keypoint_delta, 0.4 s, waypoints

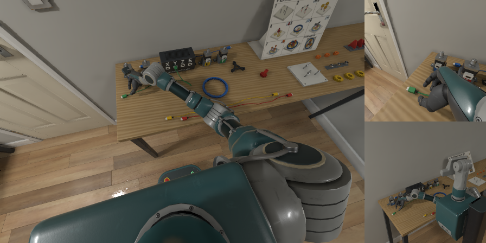R -277 522 428, -54 80 -26, -43 0 90, 14, tips 15 26 124, 15 67 125, 7 43 74, -10 40 66, -22 39 59. Base. Camera 563, 0 91 42, 100 0 0

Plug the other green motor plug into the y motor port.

R471508492500500497497500505t500500500i500500500m500500500r500500499l500500499 B500500500
